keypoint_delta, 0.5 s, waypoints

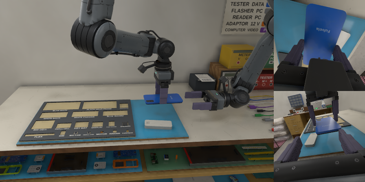R 236 402 818, -100 0 -9, -9 0 100, 94. L 108 392 831, 1 100 1, 12 1 -99, 76. Base. Camera 499, 1 40 91, 100 -1 0

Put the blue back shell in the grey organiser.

R455500495 L512480481496500504503502489
